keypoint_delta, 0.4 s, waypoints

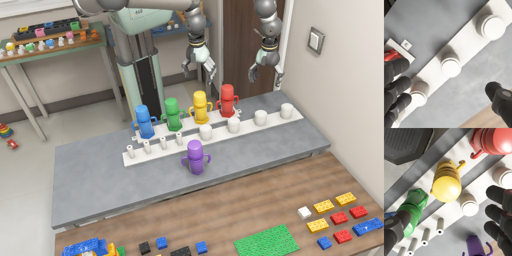R -22 685 1048, 0 100 0, 94 0 -35, 85, tips 0 -52 144, 23 50 146, 0 50 146, -23 50 146. L 257 720 1046, 1 100 0, 84 0 -55, 85, tips 0 52 145, 23 -50 146, 0 -50 147, -23 -50 146. Base. Camera 933, -5 68 73, 100 7 0

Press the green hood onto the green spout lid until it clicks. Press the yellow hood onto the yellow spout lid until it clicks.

done
